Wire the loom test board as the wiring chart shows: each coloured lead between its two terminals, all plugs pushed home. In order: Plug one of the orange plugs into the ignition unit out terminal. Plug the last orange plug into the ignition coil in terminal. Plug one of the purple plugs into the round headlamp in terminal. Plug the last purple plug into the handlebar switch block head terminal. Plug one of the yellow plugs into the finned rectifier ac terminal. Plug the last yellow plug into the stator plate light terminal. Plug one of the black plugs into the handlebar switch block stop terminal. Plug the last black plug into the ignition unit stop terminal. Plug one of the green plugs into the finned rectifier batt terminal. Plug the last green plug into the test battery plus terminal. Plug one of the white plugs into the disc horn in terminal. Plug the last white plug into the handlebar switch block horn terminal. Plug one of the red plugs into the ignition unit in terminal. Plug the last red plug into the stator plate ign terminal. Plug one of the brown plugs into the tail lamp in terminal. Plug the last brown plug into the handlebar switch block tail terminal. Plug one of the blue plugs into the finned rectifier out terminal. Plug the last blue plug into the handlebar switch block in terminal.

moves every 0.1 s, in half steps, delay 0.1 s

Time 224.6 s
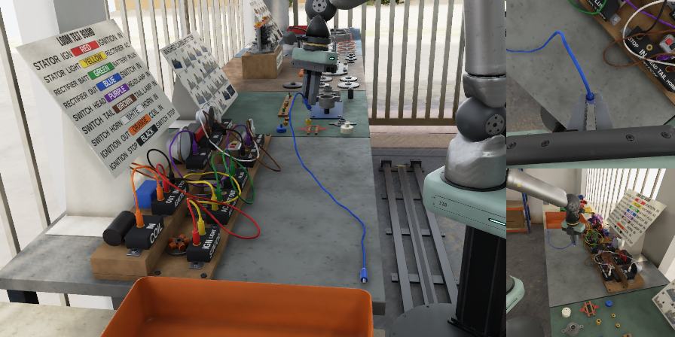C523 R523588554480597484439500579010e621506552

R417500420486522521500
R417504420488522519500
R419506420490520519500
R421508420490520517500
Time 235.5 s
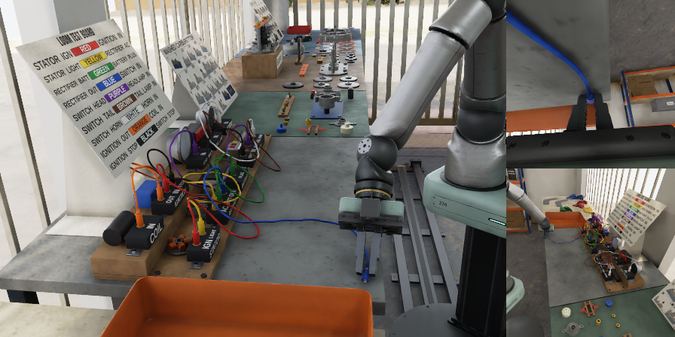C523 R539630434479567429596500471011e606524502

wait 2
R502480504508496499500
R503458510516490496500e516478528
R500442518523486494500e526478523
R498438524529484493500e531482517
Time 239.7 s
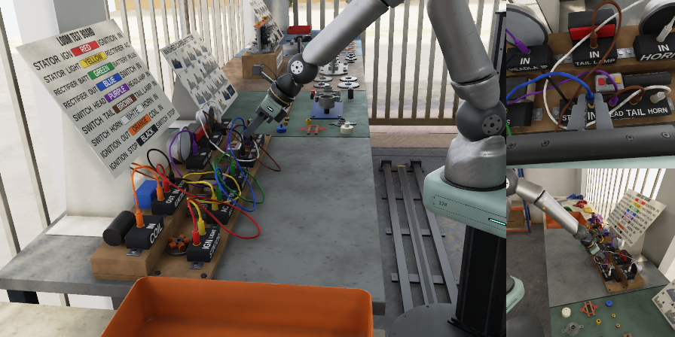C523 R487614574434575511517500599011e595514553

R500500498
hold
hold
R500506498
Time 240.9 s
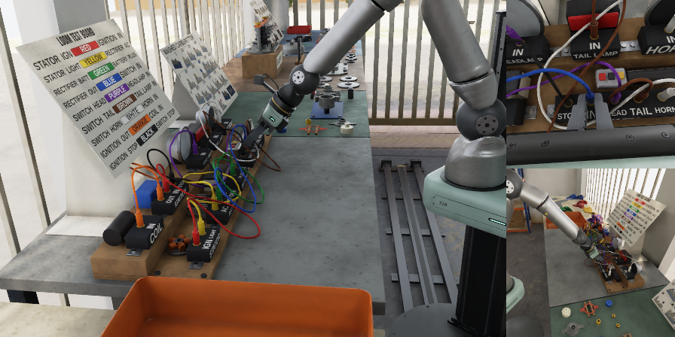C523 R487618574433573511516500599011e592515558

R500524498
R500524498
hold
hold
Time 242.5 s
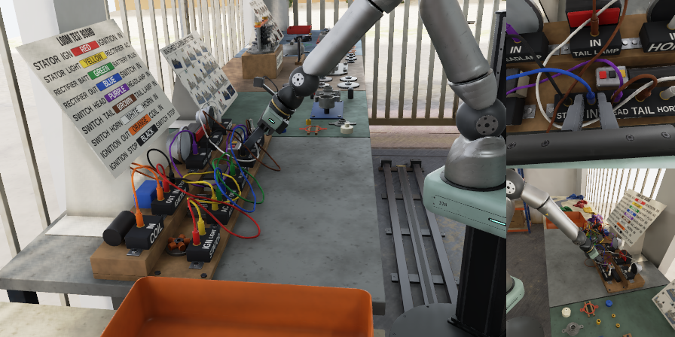C523 R487620574434574511516500599020e592515557

R518450498
R526430496
R526422496
R527418494
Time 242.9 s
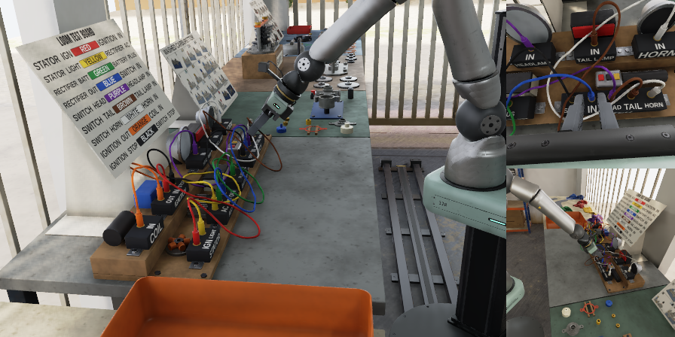C523 R492605573433574511516500599020e603510550

R524426496
R520438498500500500500
R516450499
R508470501
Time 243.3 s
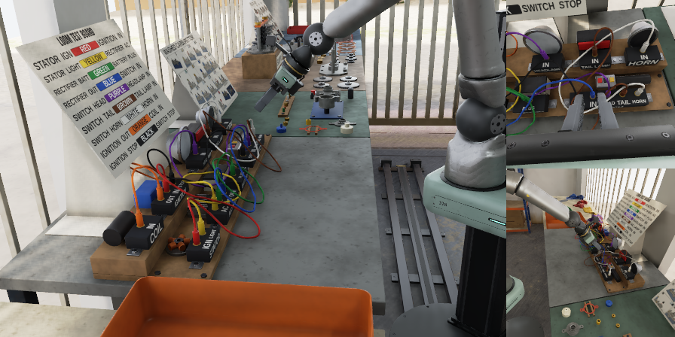C523 R497591572433574511516500599020e615507549

hold
hold
hold
R525490494499500494540
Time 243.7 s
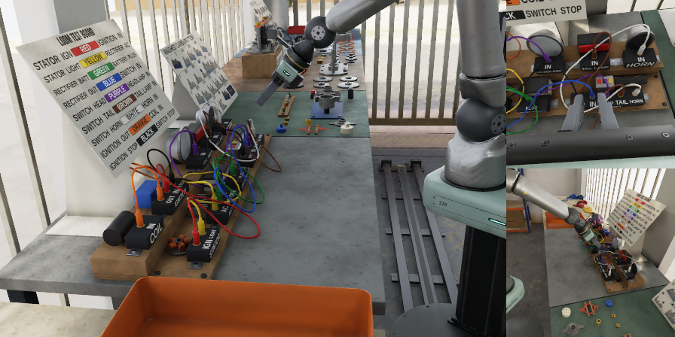C523 R497590572433574511516500599020e616507549

R551480491497500488540
R569472490497500484540
R573472489498500482522
R569472488497500484500
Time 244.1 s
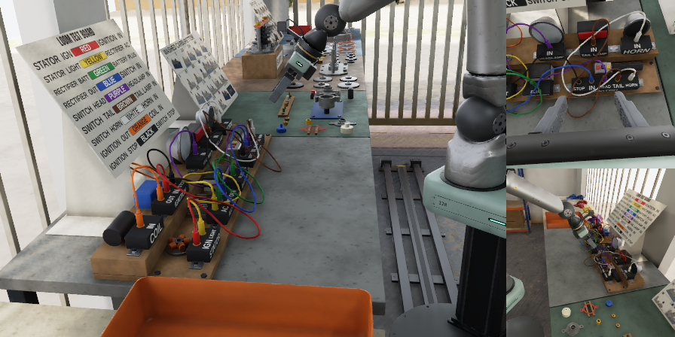C523 R510584570442581509516500599081e629506556

R561476492497500486500
R547482492497500488500
R535486495499500490500
R516494497
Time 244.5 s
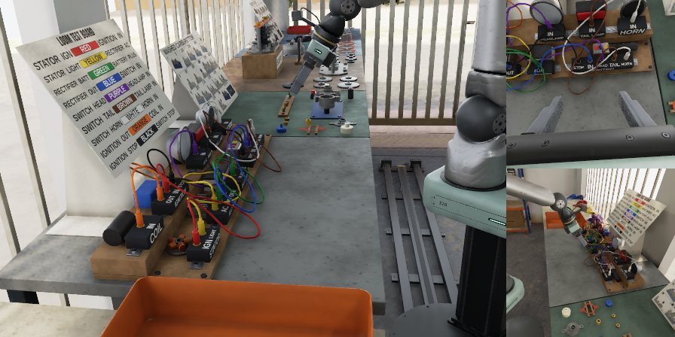C523 R521580568449586508516500599081e639506560

hold
hold
hold
hold
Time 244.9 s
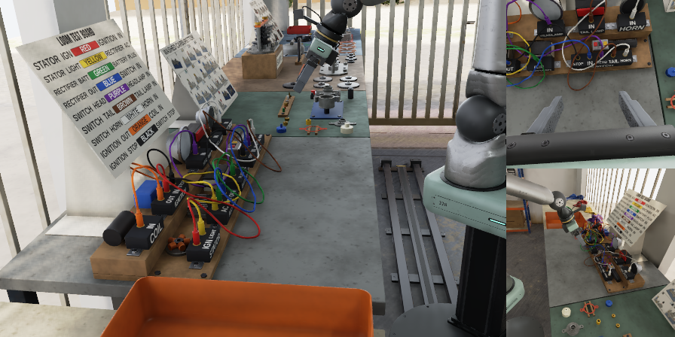C523 R522580568450586508516500599081e639506560

hold
hold
hold
hold
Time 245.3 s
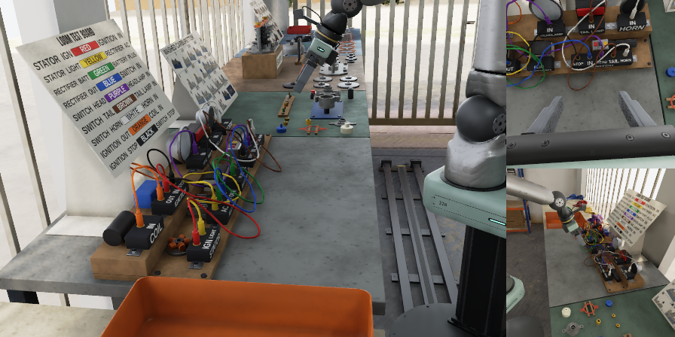C523 R522580568450586508516500599081e639506560

done
